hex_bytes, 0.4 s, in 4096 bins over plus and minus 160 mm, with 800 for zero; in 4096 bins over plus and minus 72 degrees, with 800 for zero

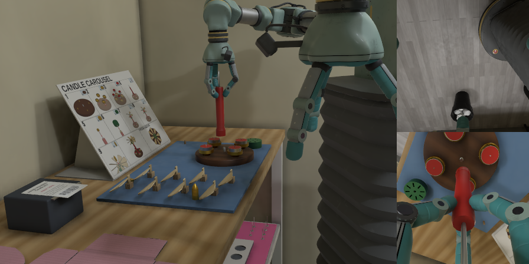R 56 181 1287, 0 100 1, -96 0 26, 18, tips 0 -16 145, 15 8 146, -14 9 146. L 168 134 522, 0 100 0, -15 0 99, 142, tips 0 82 147, 71 -41 147, -71 -41 147. Base. Camera 389, -1 23 97, 100 4 0

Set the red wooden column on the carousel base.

7FF7FB80480380B7E8D27800800800800800800800800800800800800800800800000800800800800800800800800800800800800
